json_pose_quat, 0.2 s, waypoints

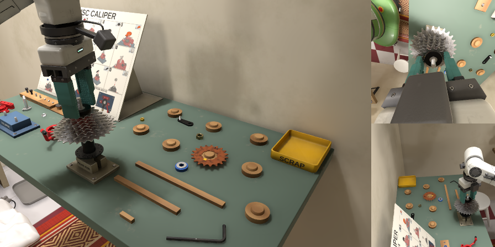R 580 205 152, 0 0 -100, 85 52 0, 49. Base. Camera 363 -317 395, 60 63 -48, 71 -70 -2
{"arm": {"position": [0.580, 0.205, 0.152], "rotation": [0.003, 0.490, 0.871, 0.000], "gripper": 0.049}, "base": [0.000, 0.000, 0.000]}

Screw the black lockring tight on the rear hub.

{"arm": {"position": [0.580, 0.206, 0.153], "rotation": [0.002, 0.361, 0.932, 0.000], "gripper": 0.009}}
